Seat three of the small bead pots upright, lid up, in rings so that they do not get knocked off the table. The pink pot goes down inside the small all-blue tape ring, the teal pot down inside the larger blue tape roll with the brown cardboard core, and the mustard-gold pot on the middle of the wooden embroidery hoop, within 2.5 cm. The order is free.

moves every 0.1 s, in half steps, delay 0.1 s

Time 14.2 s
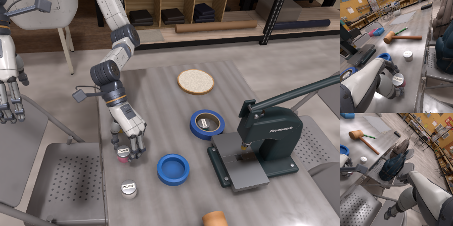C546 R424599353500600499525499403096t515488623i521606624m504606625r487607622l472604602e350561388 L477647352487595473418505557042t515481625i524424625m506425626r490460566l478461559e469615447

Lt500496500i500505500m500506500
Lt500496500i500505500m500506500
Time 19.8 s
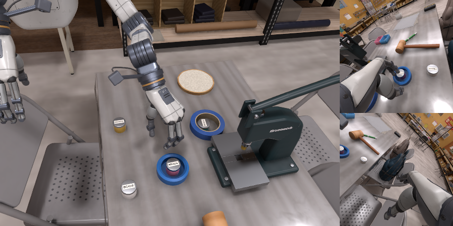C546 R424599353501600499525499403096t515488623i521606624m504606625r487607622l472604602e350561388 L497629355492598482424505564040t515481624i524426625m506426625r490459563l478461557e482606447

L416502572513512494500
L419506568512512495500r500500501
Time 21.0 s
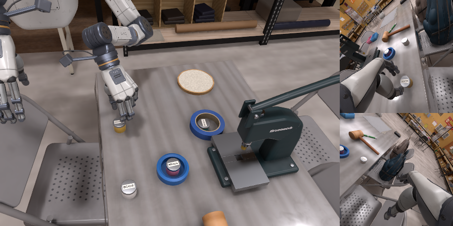C546 R424599353500600499525499403096t515488623i521606624m504606625r487607622l472604602e350561388 L471636379500600500437500577040t515481624i524426625m506426625r490460566l479460559e480613458

L497526497
L494542498
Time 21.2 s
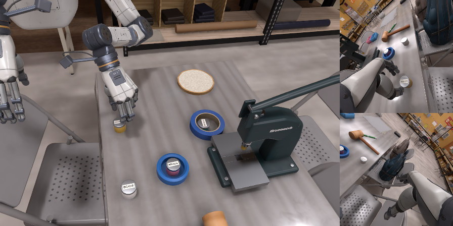C546 R424599353500600499525499403096t515488623i521606624m504606625r487607622l472604602e350561388 L471638379500600500437500577045t515483624i524423625m506423625r490460566l479460559e480613458

L496550499m500498500e496508513
L498544499
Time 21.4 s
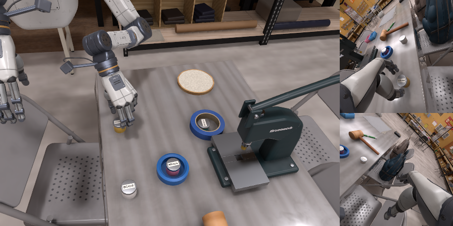C546 R424599353500600499525499403096t515488623i521606624m504606625r487607622l472604602e350561388 L470642379500600500437500577051t515486624i524420625m507420625r490460566l479460559e479614459

L502528501
L500514500
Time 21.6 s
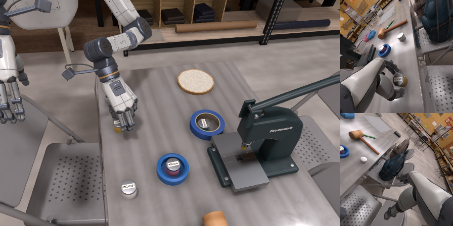C546 R424599353500600499525499403096t515488623i521606624m504606625r487607622l472604602e350561388 L470647379500600500437500577052t515487624i524419625m507420625r490460566l479460559e479615460

hold
hold
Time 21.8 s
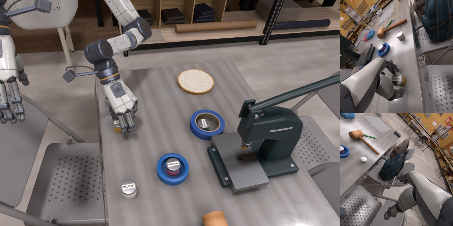C546 R424599353500600499525499403096t515488623i521606624m504606625r487607622l472604602e350561388 L470648379500600500437500577052t515487624i524419625m507420625r490460566l479460559e478616461

hold
Lt500494500i500505500m500505500
hold
Lm500505500
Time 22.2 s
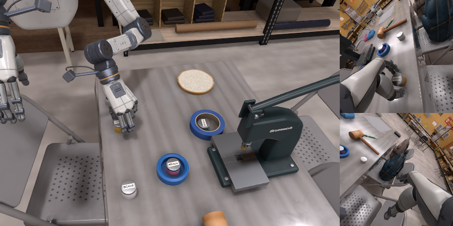C546 R424599353500600499525499403096t515488623i521606624m504606625r487607622l472604602e350561388 L470648379500600500437500577051t515486624i524420625m507421625r490460566l479460559e478616461

Lt500496500i500504500m500505500
Lt500497500i500504500m500505500
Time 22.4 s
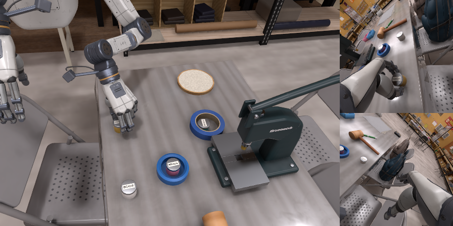C546 R424599353500600499525499403096t515488623i521606624m504606625r487607622l472604602e350561388 L470648379500600500437500577042t515482624i524424625m506425625r490460566l479460559e478616461

Lt500497500i500504500m500505500
Lt500497500i500504500m500505500
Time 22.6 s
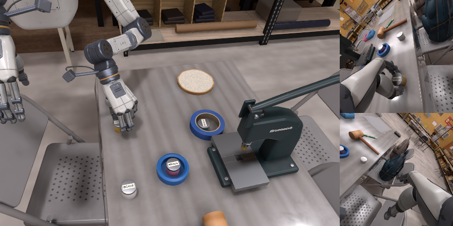C546 R424599353500600499525499403096t515488623i521606624m504606625r487607622l472604602e350561388 L470648379500600500437500577038t515480624i524426625m506428625r490460566l479460559e478616461

Lt500496500i500503500m500505500
Lt500501500i500504500m500499500
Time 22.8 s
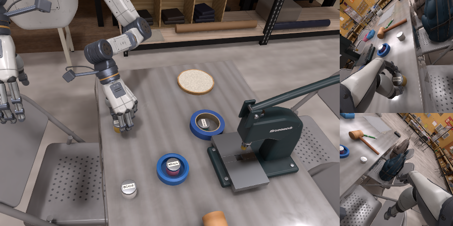C546 R424599353500600499525499403096t515488623i521606624m504606625r487607622l472604602e350561388 L470648379500600500437500577034t515479624i524429625m506430625r490460566l479460559e478616461

Lt500499500i500499501m500501500
Lt500493499i499501500m500504499r500500499
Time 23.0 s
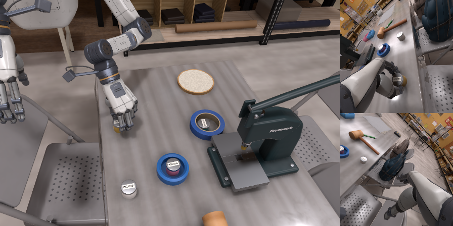C546 R424599353500600499525499403096t515488623i521606624m504606625r487607622l472604602e350561388 L470648379500600500437500577035t515480624i524430625m506430626r490460566l479460559e478615461

Lt501486497i499504499m500507498r500500497l500500497
hold
Lt501487498i499506499m499507498r500500497l501500497
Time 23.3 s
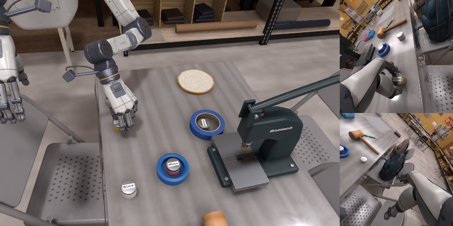C546 R424599353500600499525499403096t515488623i521606624m504606625r487607622l472604602e350561388 L470648379500600500437500577032t515478624i524430625m507431625r490460565l479460559e478615461

L500492500m499508498r500500497l501499498
L500480500l501499498
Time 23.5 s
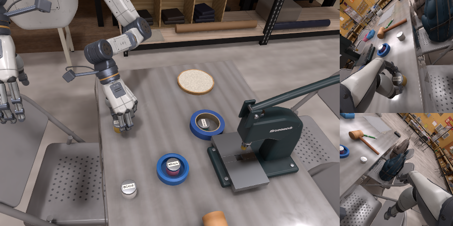C546 R424599353500600499525499403096t515488623i521606624m504606625r487607622l472604602e350561388 L470648379500600500437500577032t515477624i524430625m506431625r490460563l479460557e478616461

L503458503m500507498r500500497l500500498
L510434509r500499497l500500498
